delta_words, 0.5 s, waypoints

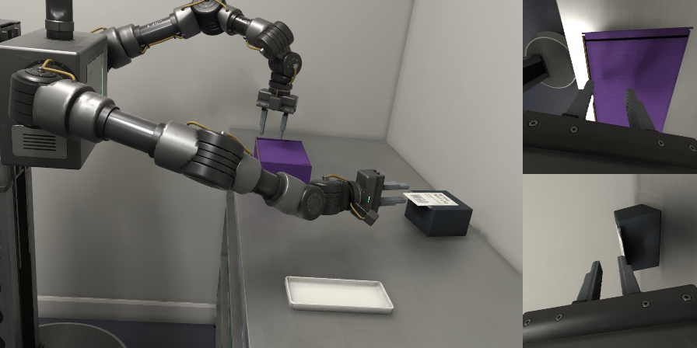R 387 444 1163, 94 0 35, 0 100 0, 25. L 76 422 1494, -7 100 -2, 97 7 -22, 47. Base. Camera 543, 4 35 94, 99 -11 0

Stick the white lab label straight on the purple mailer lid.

R right 37 down 24 away 15 tipaway 0 close 25 L right 33 up 24 away 28 tipaway 3 cw 39 tipright 6 close 6 B500500500
